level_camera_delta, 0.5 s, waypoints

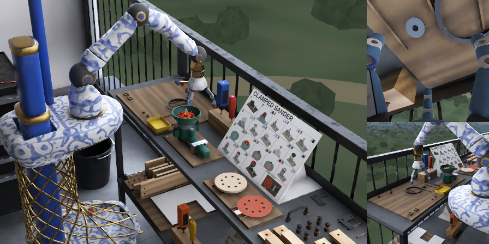R 63 1236 2287, -1 100 0, 52 0 85, 142, tips 0 -81 147, 71 41 147, -71 41 146. Base. Camera 1298, 0 50 86, 100 0 0

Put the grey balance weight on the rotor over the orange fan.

R480505490500473500472t500516500i484491500m517490500 B500500500
